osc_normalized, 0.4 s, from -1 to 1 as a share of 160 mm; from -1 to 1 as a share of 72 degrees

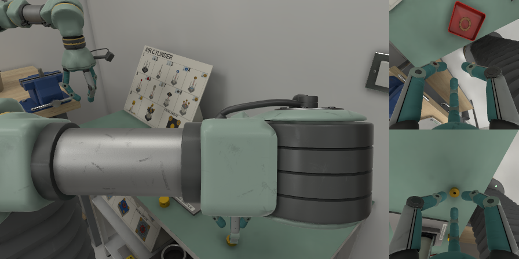R 441 -307 54, 0 0 -100, -95 32 0, 35, tips 0 -25 146, 22 12 146, -22 13 146. L 411 258 219, -1 0 -100, 0 -100 0, 34, tips 0 25 146, 21 -13 147, -22 -13 147. Base. Camera 81 -571 566, 60 63 -50, 71 -70 -3

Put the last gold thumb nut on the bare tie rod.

[0.001, -0.001, -0.008, 0.000, 0.001, 0.003, 0.51, 0.000, 0.000, 0.000, 0.000, 0.000, 0.000, 0.000, 0.000, 0.000, 0.000, 0.000, 0.000, 0.000, 0.000, 0.000, 0.52, 0.000, 0.000, 0.000, 0.000, 0.000, 0.000, 0.000, 0.000, 0.000, 0.000, 0.000, 0.000]
